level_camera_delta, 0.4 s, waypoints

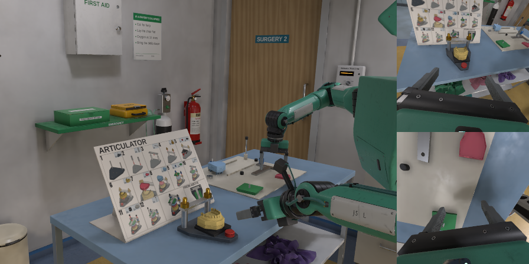R 329 452 1443, -1 100 1, 97 1 -24, 84. L 169 384 850, -42 50 76, 88 1 48, 110. Base. Camera 540, 1 21 98, 100 -3 0

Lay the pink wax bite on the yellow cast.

R581536621499536500500 L500500500500500500500 B500500500
